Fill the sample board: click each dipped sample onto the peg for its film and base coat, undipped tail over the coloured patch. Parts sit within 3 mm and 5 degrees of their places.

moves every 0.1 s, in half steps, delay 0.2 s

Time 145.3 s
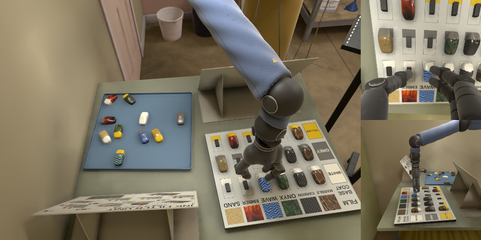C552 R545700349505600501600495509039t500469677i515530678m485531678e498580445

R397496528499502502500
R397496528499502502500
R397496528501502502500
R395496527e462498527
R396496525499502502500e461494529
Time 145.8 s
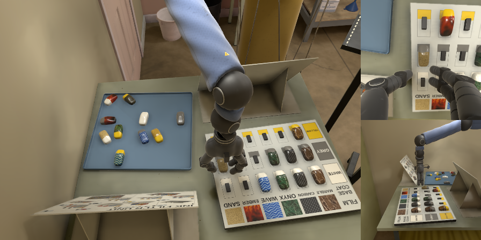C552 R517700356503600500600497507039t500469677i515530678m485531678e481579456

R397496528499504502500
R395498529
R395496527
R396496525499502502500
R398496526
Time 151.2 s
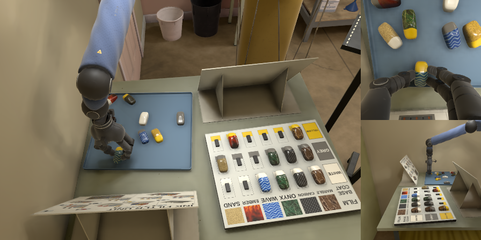C552 R430705377500600500600500492023t500477676i515523678m485523678e457581478

R586472513501496498500
R602482515501496498500
R608490515501496498500
R612496516501494498500
R614498515
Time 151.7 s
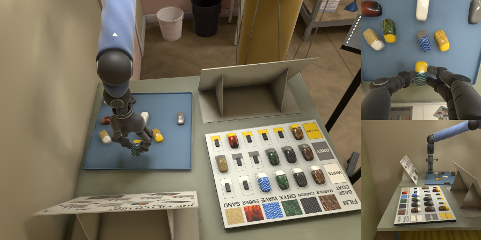C552 R450699379500600499600500495023t500477676i515523678m485523678e453577483

R614498515501496496500e511496484
R614496517501494496500e515492481
R612494516
R614496517501496498500
R612498516501496496500
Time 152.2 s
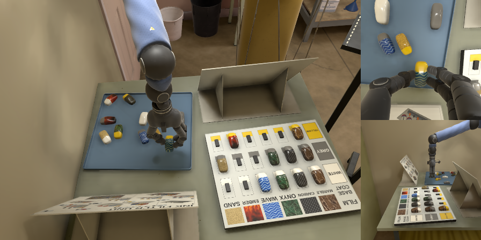C552 R480700383501600500600499500023t500477676i515523678m485523678e453576482

R614498517501494496500e524504471
R612498514
R610494514501496498500
R614496517501496498500
R612496516501496498500e533508461
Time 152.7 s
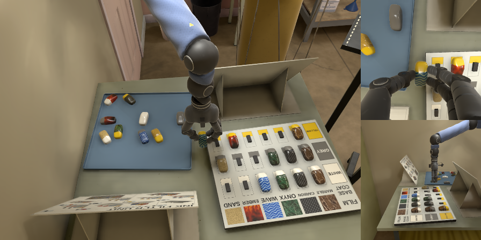C552 R510700386502600500600498503023t500477676i515523678m485523678e458576476

R614498517501494498500e539504457
R614498515501494498500e543508456
R602502513501496498500e542514462
R586504513501496496500e534514468
R559506510501496496500e525508476
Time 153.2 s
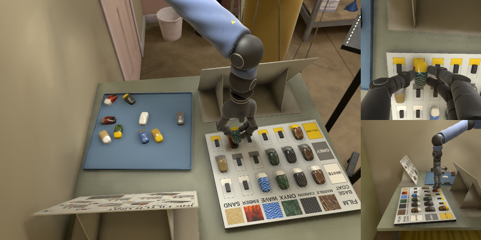C552 R541700390503600500600497508023t500477676i515523678m485523678e468578466

R533506507
R515504504498498499500
R508502502
hold
hold
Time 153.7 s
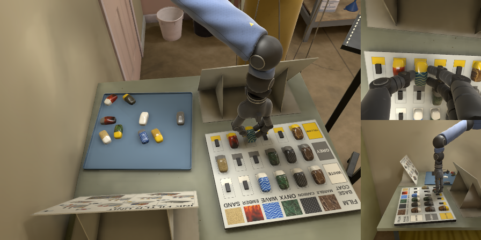C552 R552702391504600500599496511023t500477676i515523678m485523678e474579461

hold
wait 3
R499496502
hold
hold
hold
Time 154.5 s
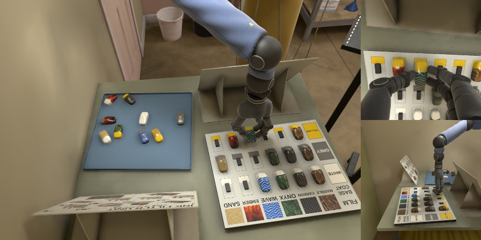C552 R551702391505600500599495511023t500477676i515523678m485523678e474579461

R501510502
R501524502
R501526504
R503520505
R503516503
R501514502
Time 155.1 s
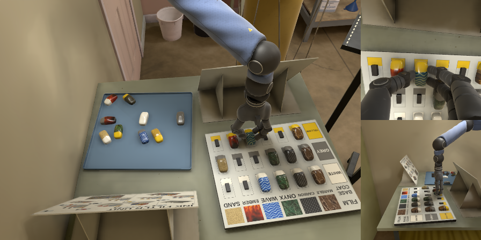C552 R551707391505600500599495511023t500477676i515523678m485523678e475582460

R501516502
R501524502t500525490m500478491
R501530502t500526489m500479492
R501530502
R501520502
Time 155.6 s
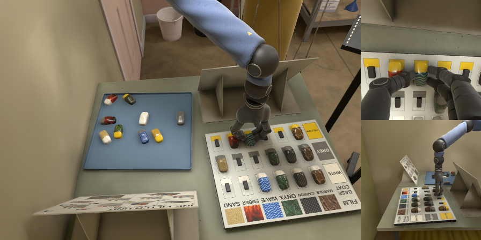C552 R551709391505600500599495511023t500477676i515523677m485523678e475583460

R503508503
R503498503
R503492503
R503492503
R503492503
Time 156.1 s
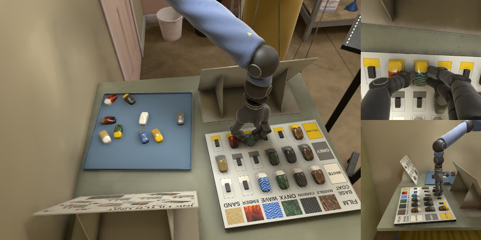C552 R551709391505600500599495511023t500477675i515523677m485523678e475584460

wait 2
R503494503t500514495i500490497m500489497
R503496503t500501500i500500501m500501500
Rt500499500i500502500m500502500
Rt500498500i500503500m500503500
R501494502t500497499i500504499m500503499
